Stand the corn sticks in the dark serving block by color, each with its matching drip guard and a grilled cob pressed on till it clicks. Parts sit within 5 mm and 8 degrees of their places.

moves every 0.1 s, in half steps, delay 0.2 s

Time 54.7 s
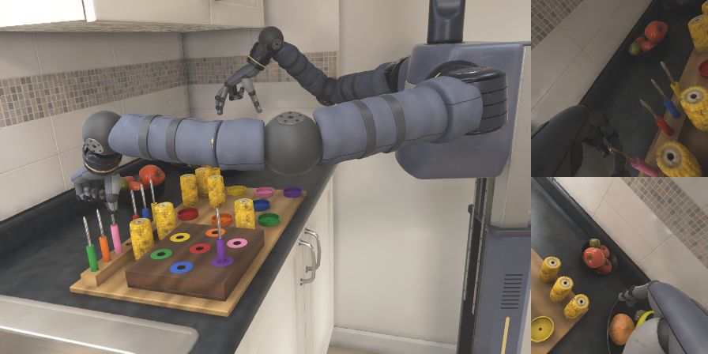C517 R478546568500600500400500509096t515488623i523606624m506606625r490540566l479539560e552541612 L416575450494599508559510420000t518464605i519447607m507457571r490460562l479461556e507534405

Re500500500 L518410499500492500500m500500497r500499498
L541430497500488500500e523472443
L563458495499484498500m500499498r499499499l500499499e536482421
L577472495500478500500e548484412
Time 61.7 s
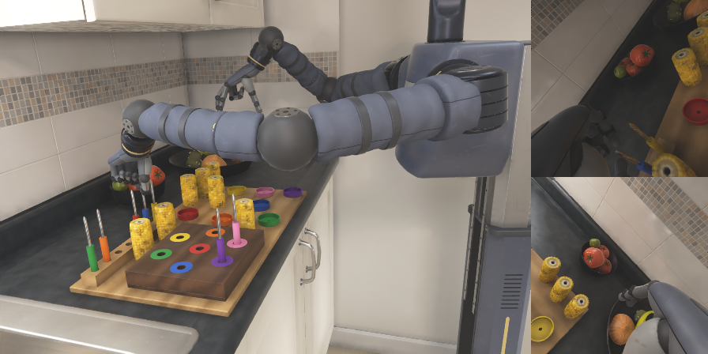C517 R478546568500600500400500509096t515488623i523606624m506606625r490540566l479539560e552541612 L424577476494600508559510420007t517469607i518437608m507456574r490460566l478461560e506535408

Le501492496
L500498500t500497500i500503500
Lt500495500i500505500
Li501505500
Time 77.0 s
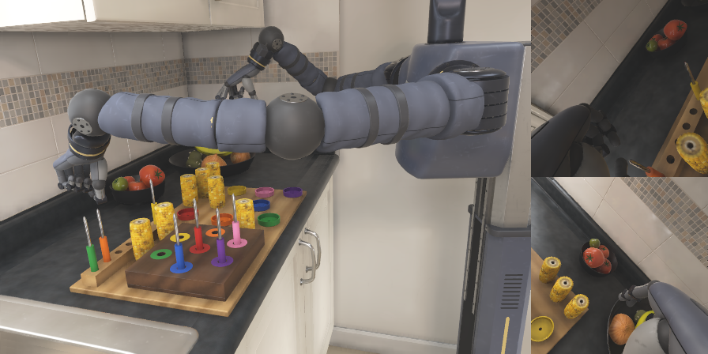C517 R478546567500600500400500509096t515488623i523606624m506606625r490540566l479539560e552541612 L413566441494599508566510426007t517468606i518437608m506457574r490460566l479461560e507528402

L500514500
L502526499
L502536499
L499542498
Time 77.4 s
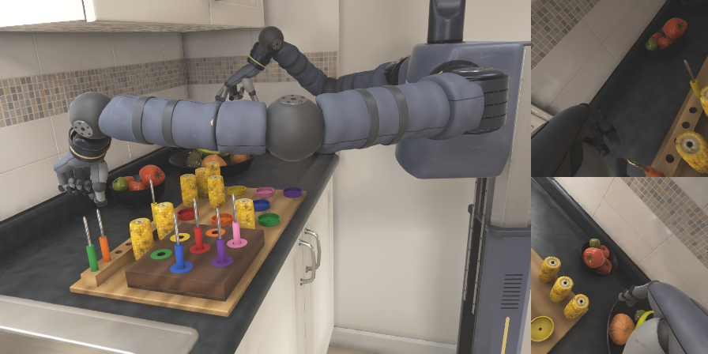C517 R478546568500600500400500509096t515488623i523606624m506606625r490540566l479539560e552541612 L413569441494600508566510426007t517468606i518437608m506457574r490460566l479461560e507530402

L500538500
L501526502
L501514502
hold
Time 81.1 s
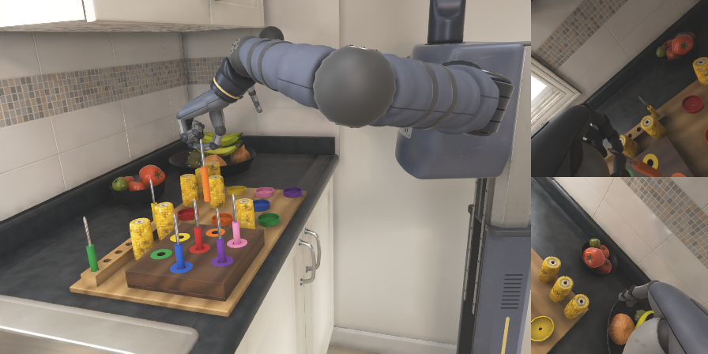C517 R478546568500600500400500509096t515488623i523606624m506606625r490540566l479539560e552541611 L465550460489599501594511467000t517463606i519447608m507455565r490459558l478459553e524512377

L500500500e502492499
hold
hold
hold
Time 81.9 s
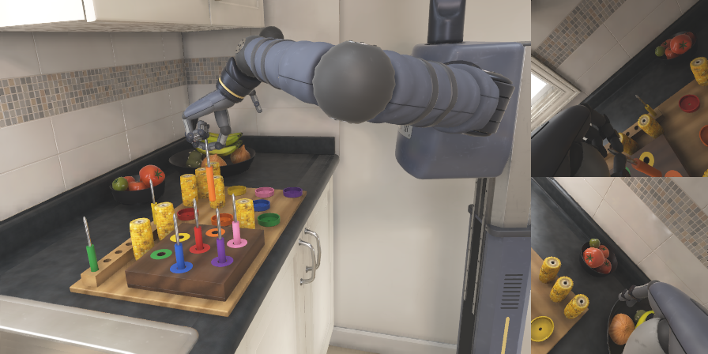C517 R478546568500600500400500509096t515488623i523606624m506606625r490540566l479539560e552541611 L466551461490599500594510468000t517463606i519447608m507455565r490459558l478459553e524511377

L499560498
L500546500
L502536499
L502530499e501508496
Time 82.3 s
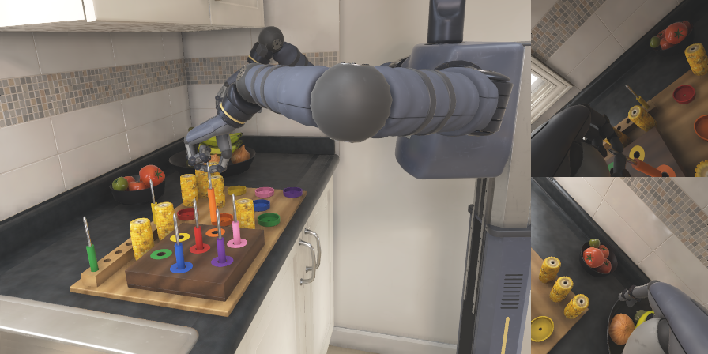C517 R478546568500600500400500509096t515488623i523606624m506606625r490540566l479539560e552541612 L466563461490599500594510468000t517463606i519447608m507455565r490459558l478459553e523517376

L502524499
L502522499
hold
hold
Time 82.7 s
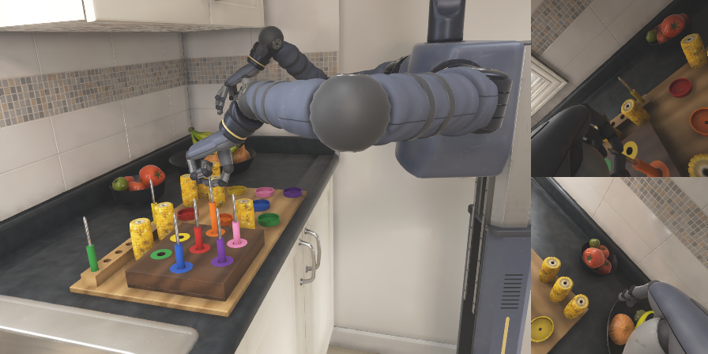C517 R478546568500600500400500509096t515488623i523606624m506606625r490540566l479539560e552541612 L466571461490599500594510468000t518463606i519447608m507455565r490459558l478459553e523521376

L500500500
hold
hold
L502510499
L501520498t500497499i500503499r500499499
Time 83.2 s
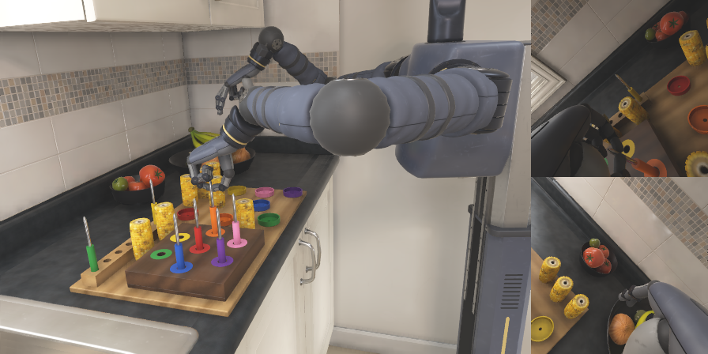C517 R478546568500600500400500509096t515488623i523606624m506606625r490540566l479539560e552541612 L466572461490599500594510468000t518463606i519447608m507455565r490459558l478459553e523521376

L501518498t500499500i500501500
L500508500t500501500i500499500r500501500
L500502500t500502500i500498500r500501501
L500498500t500504500i500496500
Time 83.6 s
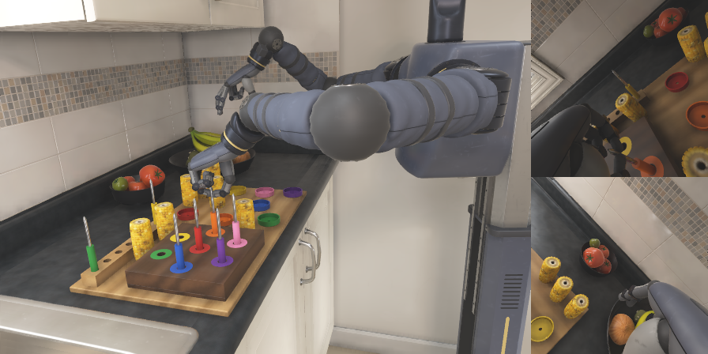C517 R478546568500600500400500509096t515488623i523606624m506606625r490540566l479539560e552541612 L466575460490599500594510468000t517464607i519446609m507455565r490458558l478459552e523522376

L500484500t500505500i500496500
L498464501i499493500m500501504r500500502l500501502
L493440496t500501500i499495499m500500506l501502503
L480426489m500501507r500502504l500501505e507466496
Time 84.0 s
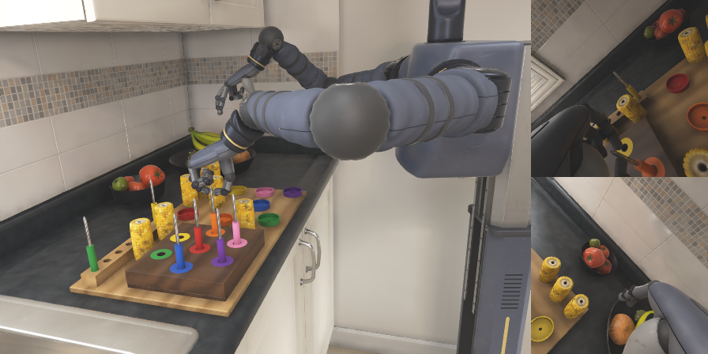C517 R478546568500600500400500509096t515488623i523606624m506606625r490540566l479539560e552541612 L466573460490599500594510468004t517468606i519442608m507455565r490459558l478459553e523522376

L451444474m500500505e506472498
L424472461502500499500r500501503l500500503
L410496453m499500502r500500502
L407510450r500500502l501500501
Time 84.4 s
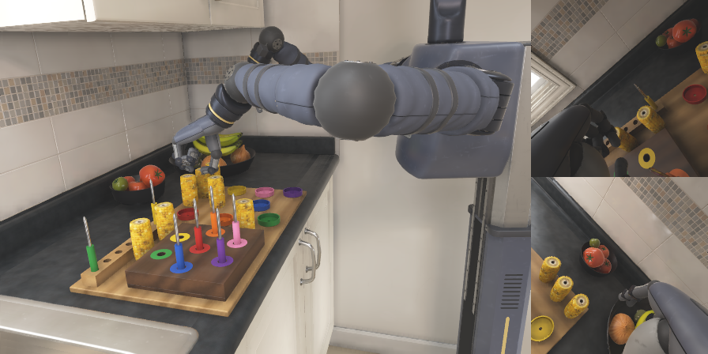C517 R478546568500600500400500509096t515488623i523606624m506606625r490540566l479539560e552541612 L458560456490599500594510468006t517468606i518438608m507456573r490461563l478461558e524516376

L407514452l501500501
L408514454502500501500r500499501e479510523
L408514454r500499501l500500501e477508527
L408514454r500499501
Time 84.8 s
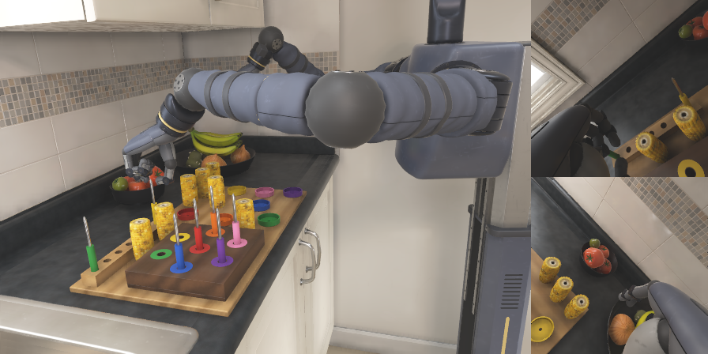C517 R478546567500600500400500509096t515488623i523606624m506606625r490540566l479539560e552541612 L438562446491600502594509468006t517468606i518438608m506457574r490461565l479461559e522519378

L412514454500500500500
L420512458
L439510469501500502500
L462506482
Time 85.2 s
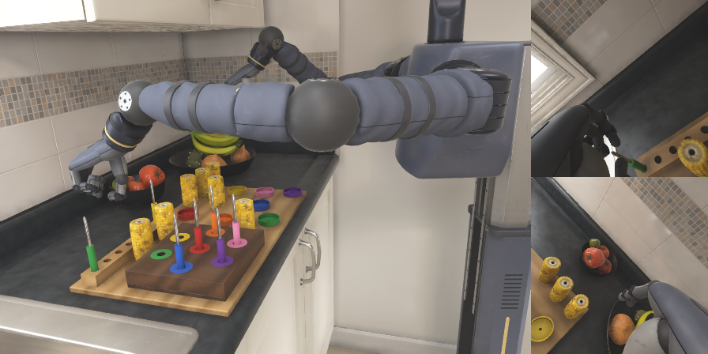C517 R478546567500600500400500509096t515488623i523606624m506606625r490540566l479539560e552541612 L416565434491600503594509468006t517468606i518438608m506457574r490460566l479461560e514522388

L483502492
hold
L500500500
L500500500
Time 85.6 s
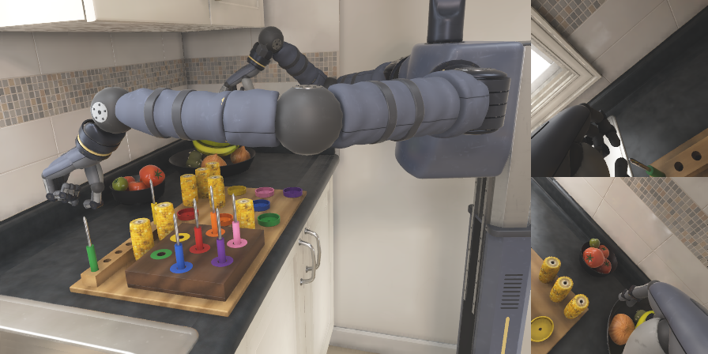C517 R478546568500600500400500509096t515488623i523606624m506606625r490540566l479539560e552541612 L411566432490599503594510468006t517468606i518438608m506457574r490460566l479461560e512524392

L501502502
L501512502
L501526502
L499536502
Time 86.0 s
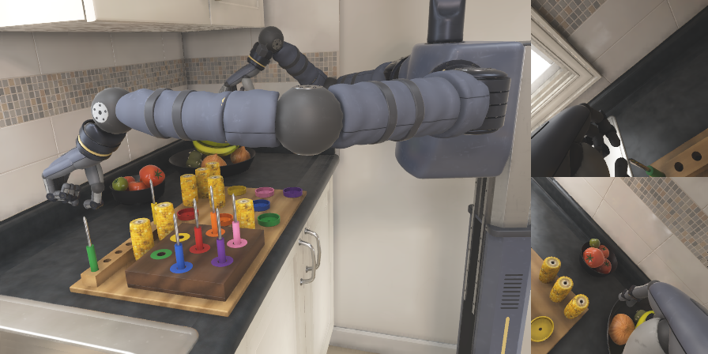C517 R478546568500600500400500509096t515488623i523606624m506606625r490540566l479539560e552541612 L410567432490599503594510468006t517468606i518438608m506457574r490460566l479461560e512524392

L499540502
L500536500
L502528499
L502514499e501500498
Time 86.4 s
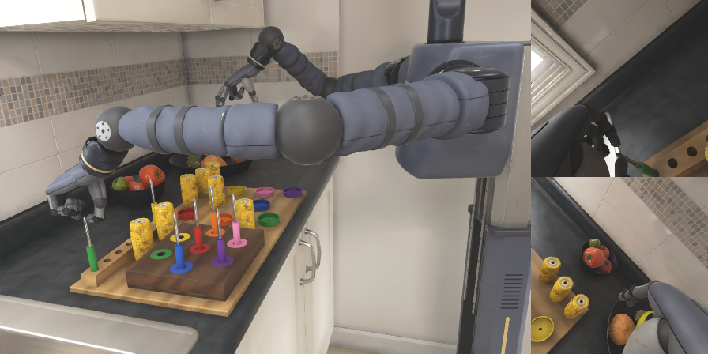C517 R478546568500600500400500509096t515488623i523606624m506606625r490540566l479539560e552541612 L410576432490599503594510468006t517468606i518438608m506457574r490460566l479461560e511528392

hold
hold
Lt500496500i500504500
L500500500t500495500i500505500
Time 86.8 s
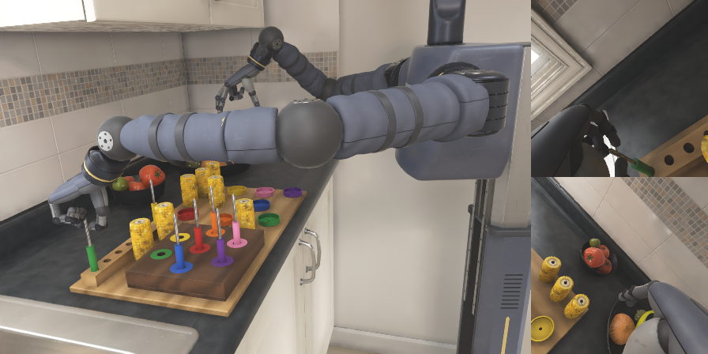C517 R478546568500600500400500509096t515488623i523606624m506606625r490540566l479539560e552542611 L410577432490599503594510468006t517468606i518438608m506457574r490460566l479461560e512528392

hold
Li500505500
Li500505500
Lt500499500i500505500
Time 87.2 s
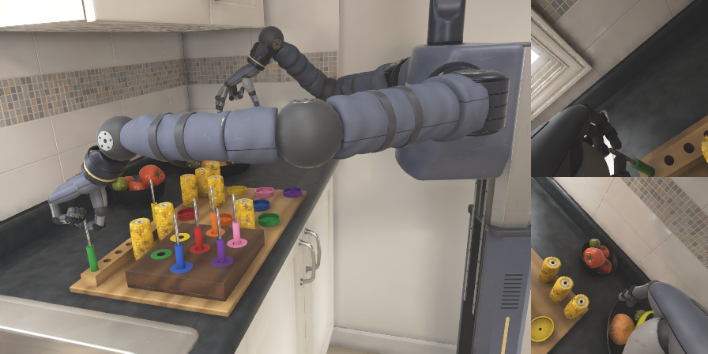C517 R478546568500600500400500509096t515488623i523606624m506606625r490540566l479539560e552542611 L410578432490599503594510468000t517463606i518442608m506457574r490460566l479461560e512528392

Lt501498500i501505500
Lt500501499i500501499
L500498500t500500498i500502498m500500498r500500498l500500498
L500484500i500501498m500500497r500500497
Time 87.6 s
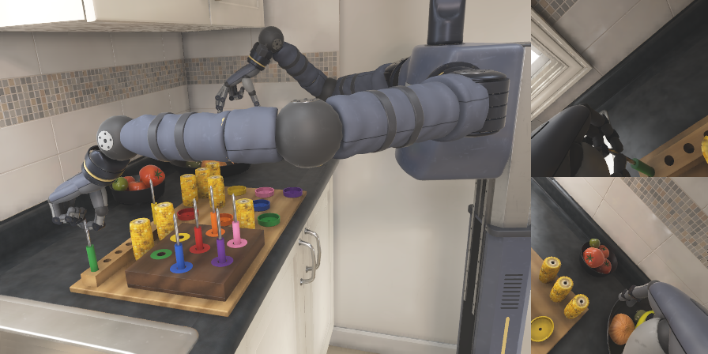C517 R478546568500600500400500509096t515488623i523606624m506606625r490540566l479539560e552542611 L410577432490599503594510468000t517463607i519446609m506457574r490460566l479461560e512528392

L500468500t501497499i501503499l501500497
L502452501m500500497r500500497
L511444501r500499498l501499498
L537442506i500502499m500500498r500499498l500499498
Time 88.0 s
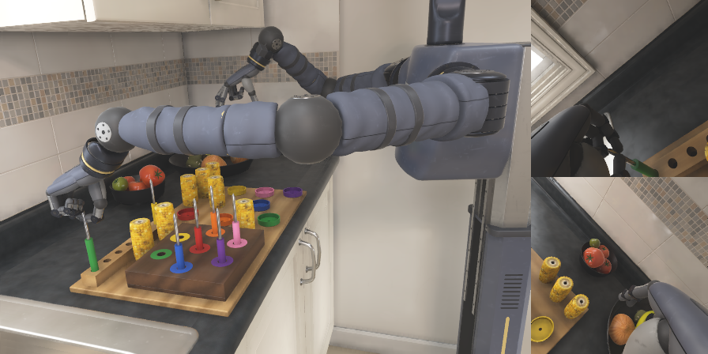C517 R478546568500600500400500509096t515488623i523606624m506606625r490540566l479539560e552542611 L411571432490599503594510468000t518464606i519447608m506457571r490460563l479461557e512526392

L564446513
L582450516498500501500e542464442
L588452518e540462449
L587456519498500499500t500497499i500503499m500499499
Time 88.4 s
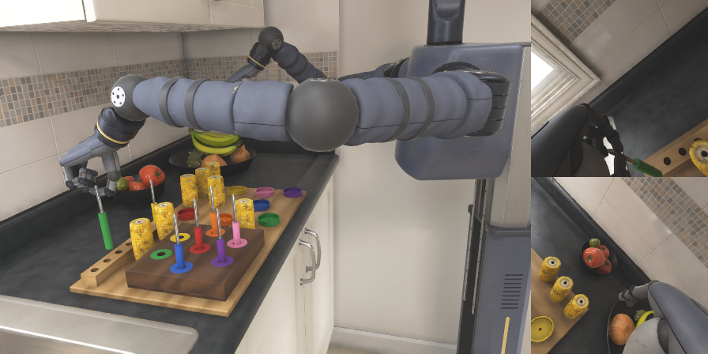C517 R478546567500600500400500509096t515488623i523606624m506606625r490540566l479539560e552542611 L423559435489599502594511468000t518463606i519447608m506457569r490459561l479460555e518519383

L578462517r500499499l500500499
L556472513t500496498i500504498m500500498r500499498
L536482509i501504497m500500498l500500498
L520492503i501504498m500500498
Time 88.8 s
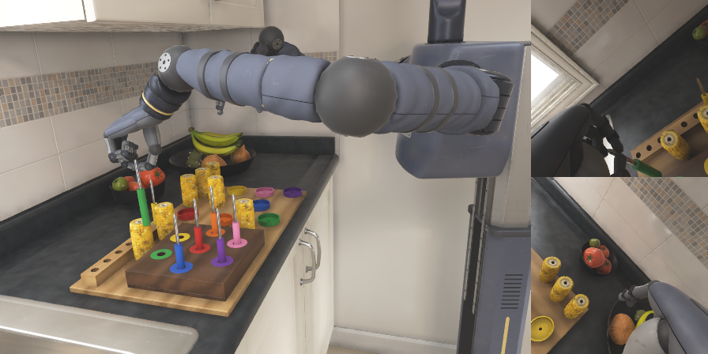C517 R478546568500600500400500509096t515488623i523606624m506606625r490540566l479539560e552541612 L439551438489599501594511468000t518463606i519447608m506456568r490458560l478460554e525514375

L506496500t500497499i500503499m500500499
Lm500500501r500500501l501500501
hold
L500502500
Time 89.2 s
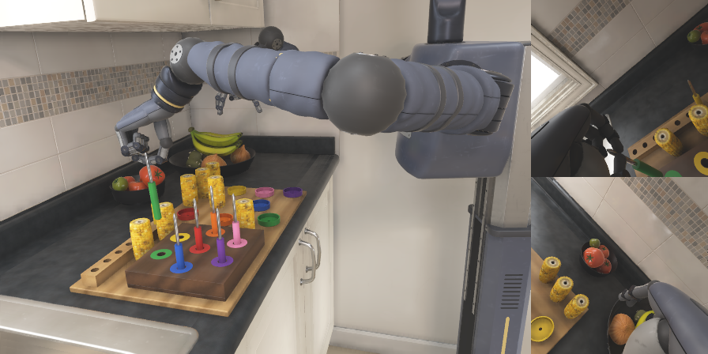C517 R478546568500600500400500509096t515488623i523606624m506606625r490540566l479539560e552541612 L441550439490599501594510468000t517463606i519447609m506456566r490458559l479460553e526514374

L500514500
L498532501
L498552499
L496564499
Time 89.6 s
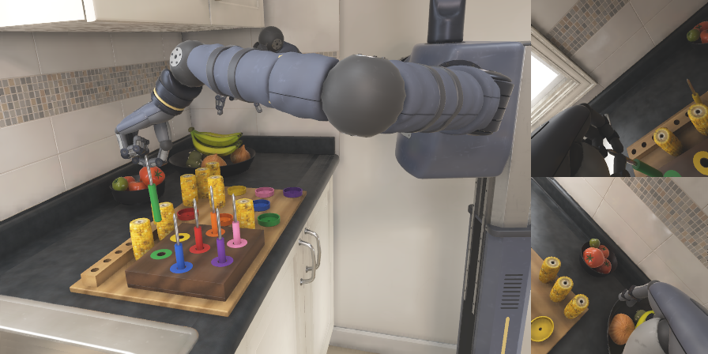C517 R478546568500600500400500509096t515488623i523606624m506606625r490540566l479539560e552541612 L441553439490600501594510468000t517463606i519447609m506456567r490458560l479460554e526515374

L498560501
L501548502e501510498
L502534501e501508498
L502526501e501510498
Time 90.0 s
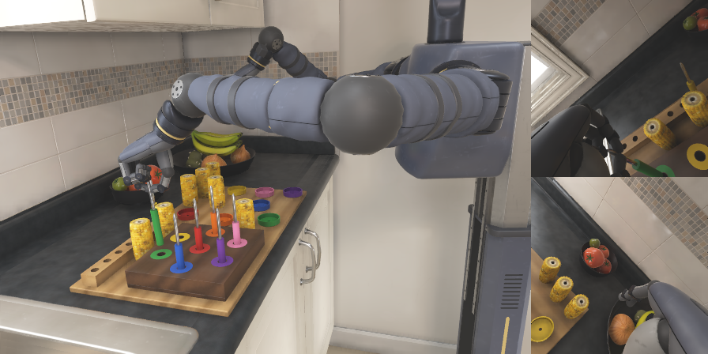C517 R478546567500600500400500509096t515488623i523606624m506606625r490540566l479539560e552541612 L441566439490600501594510468000t517463606i519447609m506456567r490458560l479460554e526520373

L502524499
L500522500
L500518500
hold
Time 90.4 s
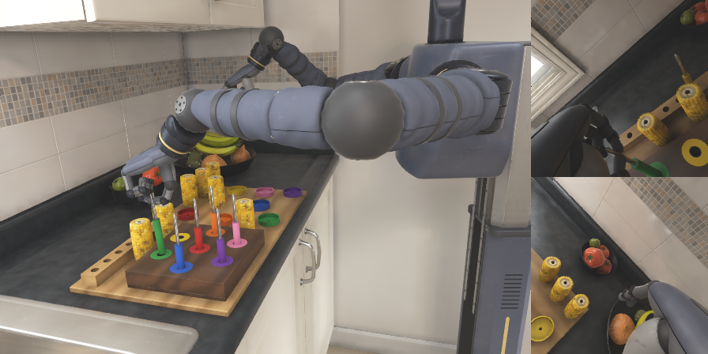C517 R478546568500600500400500509096t515488623i523606624m506606625r490540566l479539560e552541612 L441570439490599501594510468000t517463606i519447609m506456567r490458560l479460554e525522373

Lt501497499i501503498
Li501504497
L501508498t501496498m500500499r499500499l500500499
L501496498t501496499r499500498
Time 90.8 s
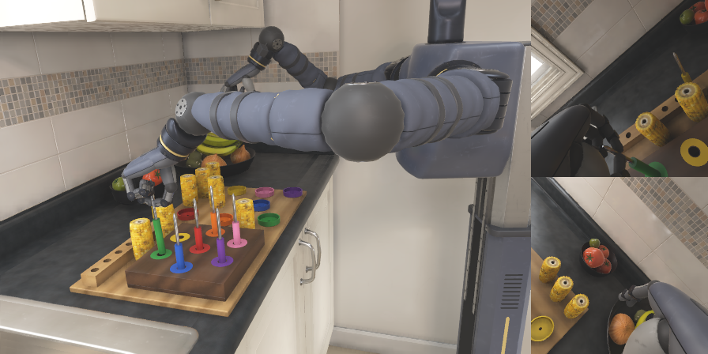C517 R478546568500600500400500509096t515488623i523606624m506606625r490540566l479539560e552541612 L441571439490599501594510468000t517463606i519447608m506456567r490458560l479460554e525522373

L499482498498500501500l500499498
L500460500t500496499m500500499
L502440501501500502500t500497499i500503499l501500500
L502432501501500502500m500500501r500500501
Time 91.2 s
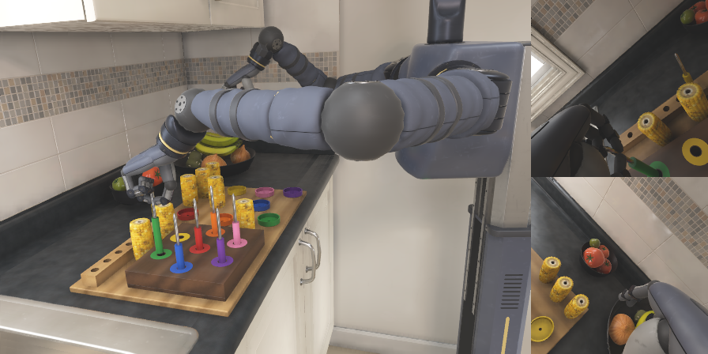C517 R478546567500600500400500509096t515488623i523606624m506606625r490540566l479539560e552541612 L441567439490599501594510468000t518463607i519447608m506456566r490458558l478459552e526521373

L502438499499500502500m500500502l500501502e502474501
L500452500r500500502e502476501
L500468500
L501484502501500502500
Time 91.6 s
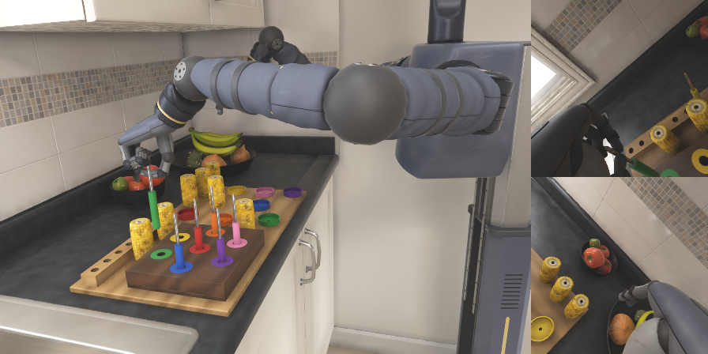C517 R478545568500600500400500509096t515488623i523606624m506606625r490540566l479539560e552541612 L441555439488599500594512468000t518463607i519447608m506456566r490458559l478460554e526517373

Lm500500501
Ll501500500
hold
L499502498
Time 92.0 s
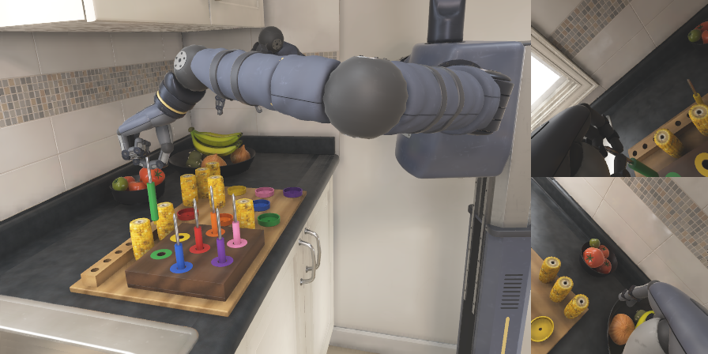C517 R478546568500600500400500509096t515488623i523606624m506606625r490540566l479539560e552541612 L441552439487599501594513468000t518463607i519447608m506456567r490458560l478460554e526515373

L500514500
L502530501
L502550501
L501562502
L501560502
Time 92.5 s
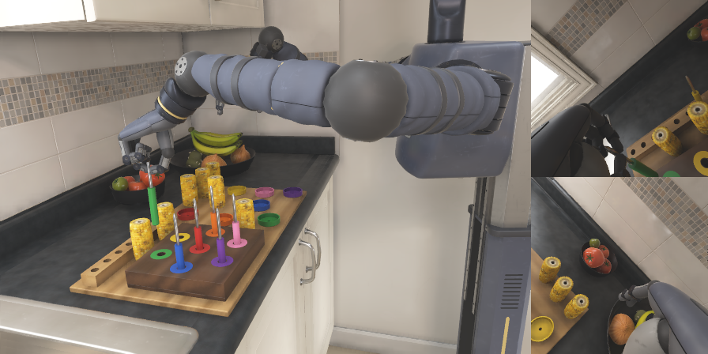C517 R478546568500600500400500509096t515488623i523606624m506606625r490540566l479539560e552541612 L441556439487599501594513468000t518463607i519447608m506456567r490458560l479460554e526518373

L502548499
L501536498
L499528498e500504500
L499524498
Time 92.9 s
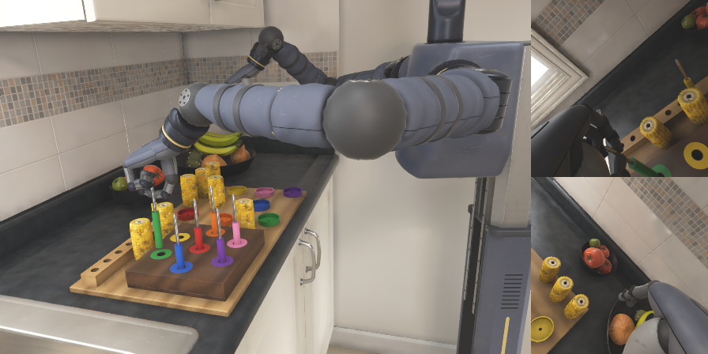C517 R478546568500600500400500509096t515488623i523606624m506606625r490540566l479539560e552541612 L442569439487599501594512468000t518463607i519447608m506456567r490458560l479460554e526522372

L499522498
L499520498t501496498r500500499
Li501504498m500500499l500500499
Lm500500498r500500498l500499499
